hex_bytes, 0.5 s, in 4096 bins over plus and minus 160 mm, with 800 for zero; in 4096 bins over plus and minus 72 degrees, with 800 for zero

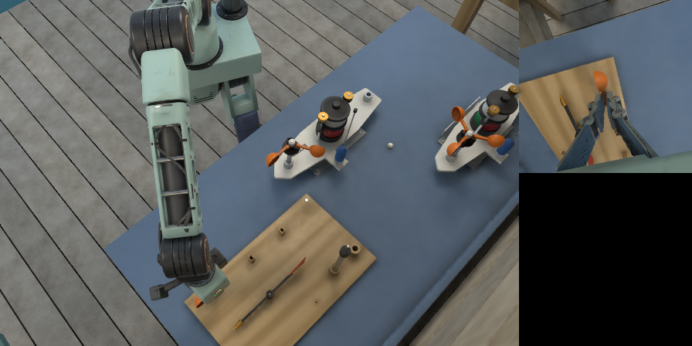R -97 934 216, 6 100 5, -68 0 74, 7. Base. Camera 1004, 0 88 47, 100 0 0

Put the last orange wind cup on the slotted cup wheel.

6F685F4F57BC80F495FFF800800800
